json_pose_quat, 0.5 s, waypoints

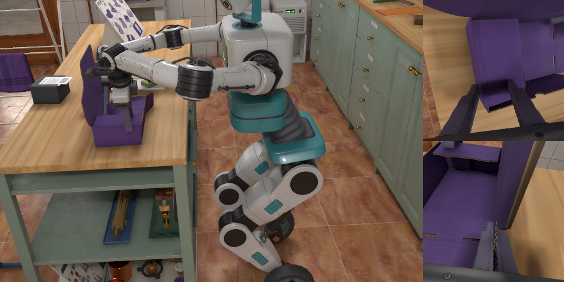R 591 -29 21, -2 82 -58, 100 0 -3, 2. L 473 167 82, 1 -31 -95, 1 -95 31, 51. Base. Camera 254 1517 762, -3 -87 -50, -100 6 -4
{"right": {"position": [0.591, -0.029, 0.021], "rotation": [0.335, -0.633, -0.623, -0.316], "gripper": 0.002}, "left": {"position": [0.473, 0.167, 0.082], "rotation": [0.157, 0.987, 0.006, 0.005], "gripper": 0.051}, "base": [0.000, 0.000, 0.000]}

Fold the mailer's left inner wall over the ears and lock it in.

{"right": {"position": [0.592, -0.029, 0.019], "rotation": [0.334, -0.635, -0.619, -0.319], "gripper": 0.000}, "left": {"position": [0.474, 0.163, 0.074], "rotation": [0.001, 1.000, 0.008, 0.004], "gripper": 0.052}}
